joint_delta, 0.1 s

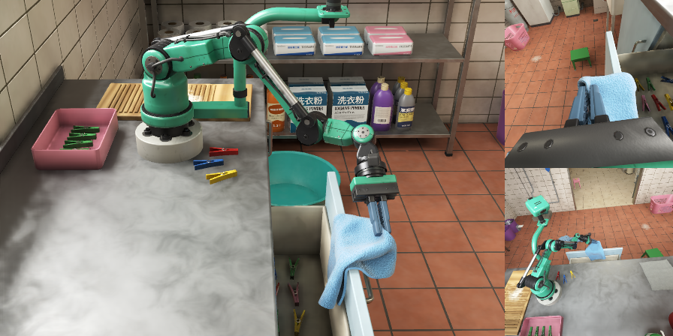R joints -66 73 137 -51 65 -109, 322 404 13, 82 9 -57, 11 -99 0, 5. Camera 1176 177 644, -86 0 -51, 1 100 0

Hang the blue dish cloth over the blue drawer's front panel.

R497555500501500501501
